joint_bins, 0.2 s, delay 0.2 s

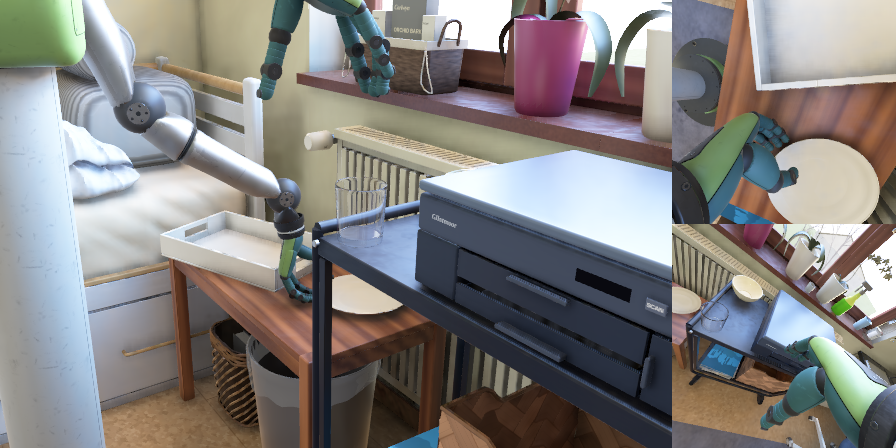R joints 33 115 -47 139 70 -35 42, 361 -380 1037, 0 0 -100, 99 12 0, 96, tips 15 -12 123, 21 106 124, 4 106 125, -13 107 122, -28 104 102. L joints 21 2 -7 38 9 -47 163, 538 209 521, 71 -23 -67, 64 -20 75, 41, tips 15 -19 124, 21 -75 126, 4 -75 126, -12 -76 122, -28 -77 109. Camera 165 -1038 1130, 29 89 -34, 95 -31 1

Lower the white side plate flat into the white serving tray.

128 128 128 128 128 128 128 255 128 128 128 128 128 128 128 128 128 128 128 128 128 128 128 133 127 128 116 128 135 127 109 128 128 128 128 128 128 128 128 128 128 128 128 128 128 128
